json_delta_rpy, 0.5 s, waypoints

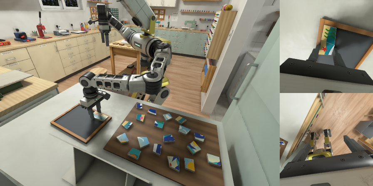R 298 -167 296, 0 0 -100, 0 -100 0, 110. L 496 270 27, 0 0 -100, 81 58 0, 42. Base. Camera 533 826 510, -40 -73 -55, -89 46 4

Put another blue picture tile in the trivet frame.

{"right": {"position": {"x": 0.0, "y": 0.3, "z": -0.1}}, "left": {"position": {"x": -0.2, "y": -0.1, "z": -1.2}, "rotation": {"roll": -0.1, "pitch": -0.3, "yaw": -0.3}, "grip": 0.37}, "base": {"forward": 0.0, "left": 0.1, "turn_left": 0.0}}
